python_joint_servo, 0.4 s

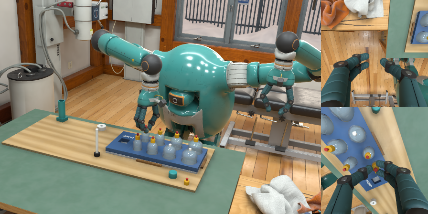R joints 142 42 -94 86 114 -83 93, 524 -2 135, 3 -2 -100, 92 -38 3, 6, tips 0 -12 145, 12 11 146, -12 11 146. L joints 140 114 -78 113 -65 113 -57, 372 418 243, 1 0 -100, 0 -100 0, 24, tips 0 21 146, 12 -20 147, -12 -20 147. Torso joints 338. Base. Camera 1638 483 690, -87 -34 -36, -39 92 6
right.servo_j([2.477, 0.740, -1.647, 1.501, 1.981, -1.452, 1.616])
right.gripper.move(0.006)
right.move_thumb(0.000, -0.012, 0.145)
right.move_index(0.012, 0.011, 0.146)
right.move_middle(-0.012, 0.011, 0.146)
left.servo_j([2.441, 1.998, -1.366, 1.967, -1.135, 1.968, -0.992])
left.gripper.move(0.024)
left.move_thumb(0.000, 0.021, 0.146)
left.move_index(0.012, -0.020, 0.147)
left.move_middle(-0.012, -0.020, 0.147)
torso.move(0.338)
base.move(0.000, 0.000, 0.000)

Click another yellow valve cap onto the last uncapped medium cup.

right.servo_j([2.493, 0.514, -1.637, 1.348, 1.982, -1.433, 1.692])
right.gripper.move(0.000)
right.move_thumb(0.000, -0.003, 0.141)
right.move_index(0.012, 0.003, 0.143)
right.move_middle(-0.012, 0.004, 0.143)
left.servo_j([2.442, 1.997, -1.365, 1.967, -1.133, 1.969, -0.990])
left.gripper.move(0.025)
